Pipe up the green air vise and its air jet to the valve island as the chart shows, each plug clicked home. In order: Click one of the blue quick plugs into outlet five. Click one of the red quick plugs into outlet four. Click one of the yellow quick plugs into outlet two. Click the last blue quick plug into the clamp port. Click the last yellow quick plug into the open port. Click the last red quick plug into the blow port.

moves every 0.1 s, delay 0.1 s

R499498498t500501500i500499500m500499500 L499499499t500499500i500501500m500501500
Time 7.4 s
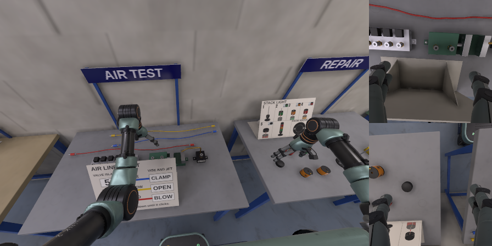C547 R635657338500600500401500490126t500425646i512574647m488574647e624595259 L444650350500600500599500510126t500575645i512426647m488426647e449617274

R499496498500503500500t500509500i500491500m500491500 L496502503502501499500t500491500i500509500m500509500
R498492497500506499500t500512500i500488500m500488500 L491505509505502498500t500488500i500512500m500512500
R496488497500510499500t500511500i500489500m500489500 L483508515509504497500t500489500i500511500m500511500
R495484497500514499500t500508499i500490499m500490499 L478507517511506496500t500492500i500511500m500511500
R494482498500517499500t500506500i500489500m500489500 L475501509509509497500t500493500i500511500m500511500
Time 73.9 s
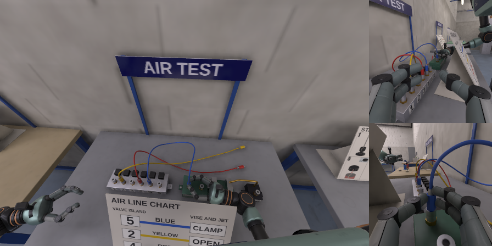C547 R507658304406498533533497594007t500488644i512511646m488513647e571628212 L399639283595499530530508405028t500523645i512478647m488478646e374593209

R500498501
R500496501
hold
R500496501
hold
hold
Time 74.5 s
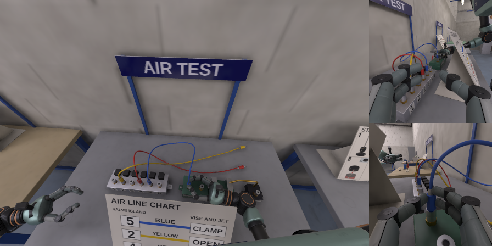C547 R507658303406499533533497594007t500488644i512511646m488513647e571628211 L399639283595499530530508405028t500523645i512478647m488478646e374593208

R500498501t500524487i500481491m500479490
R500499502t500511494i500493496m500490495
Rt500495500i500506500m500504499
R502498501t500490501i500511501m500508500
R511495498500500499500t500489502i500512502m500509501
R520493496500499498500t500491502i500508501
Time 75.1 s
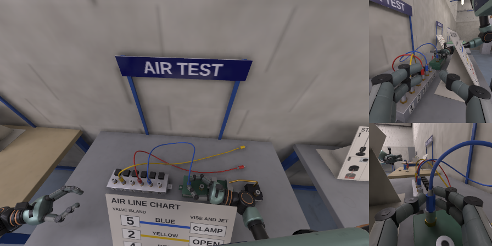C547 R508657304406499533533497594020t500481645i512517646m488518646e573627211 L399639283595499530530508405028t500523645i512478647m488478646e374593209

R522489500501496494500t500497500i500503500m500503500
R518485508501493490500
R514486515502492486500t500502500
R512488520502493483500t500501500
R512491523502495482500
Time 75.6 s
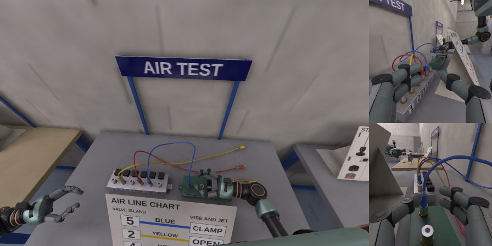C547 R517652307404515524522490597029t500477645i512522647m488522646e588625219 L399639283595499530530508405028t500523645i512478647m488478646e374593209

R515493525503496481500
R519496526503497481500
R522498527502498482500m500499500
R527502529501498481500
R531505530500497481500
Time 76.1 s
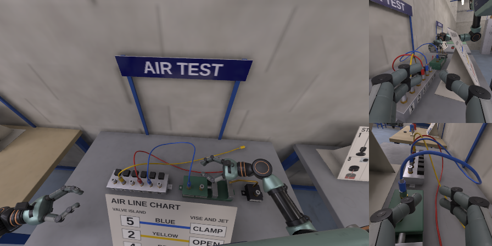C547 R526650321413546519511480597028t500477645i512522647m488522646e597624235 L399639283595499530530508405028t500523645i512478647m488478646e374593209

R535509530499496481500
R540512530499496481500
R543513530498496482500
R543514529497495482500
R542514529497495481500
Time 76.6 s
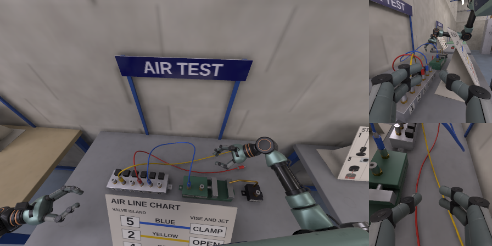C547 R547657337432573511497481598028t500477645i512522647m488522646e599622255 L399639283595499530530508405028t500523645i512478647m488478646e374593208

R539513529498495481500
R538511529499496481500
R536510529499496481500
R536510529499496480500
R535509527499497480500
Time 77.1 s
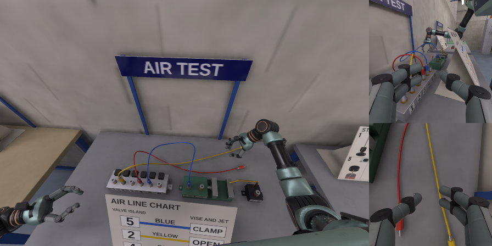C547 R568664353460592504483489598028t500477645i512522647m488522646e591619274 L399639283595499530530508405028t500523645i512478647m488478646e374593208

R535508526499497480500
R535507524500497481500
R532509521500496483500
R527513516500497485500
R517516510500498489500
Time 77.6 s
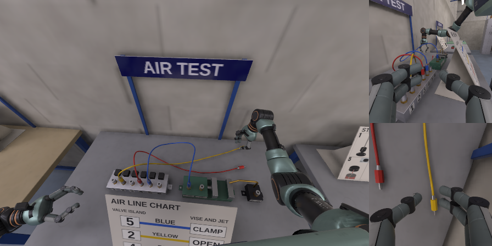C547 R587669366491600500475498597028t500477645i512522647m488522646e585613287 L399639283595499530530508405028t500523645i512478647m488478646e374593208

R509517505501498494500
R504511501501498497500
R502504499
hold
R500500499
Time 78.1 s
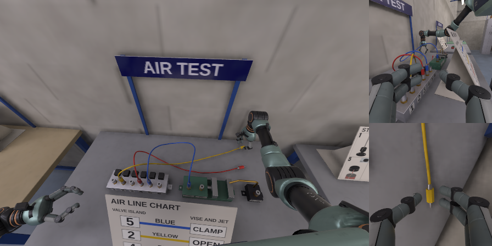C547 R591675368500600500472500596028t500477645i512522647m488522646e583612289 L399639283595499530530508405028t500523645i512478647m488478646e374593208

hold
hold
hold
R500499499
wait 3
R501501499500501500500t500502500i500498500m500499500
R501503498t500511497i500492498m500492498
R501504498t500504499i500497499m500498499
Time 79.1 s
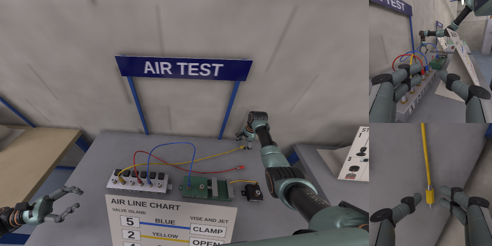C547 R591675368500600500473500596026t500478645i512521647m488521646e582612289 L399639283595499530530508405028t500523645i512478647m488478646e374593208

R502504498t500511496i500490497m500491497
R502504498500501500500t500496501i500502501m500502501
R501504499t500495502
R501505499m500504502
R500505499i500502501
